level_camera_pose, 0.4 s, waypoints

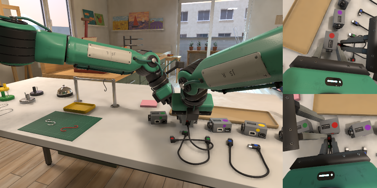R 148 271 553, 7 84 55, 99 -1 -11, 14. L 135 261 605, 57 82 -6, -12 1 -99, 45. Camera 313, -1 30 95, 100 2 0
R537568388507584555599499489014 L534565401557582494488501401045

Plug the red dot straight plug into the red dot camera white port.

R537568388507584554599499488029 L534565402557582495489501401034
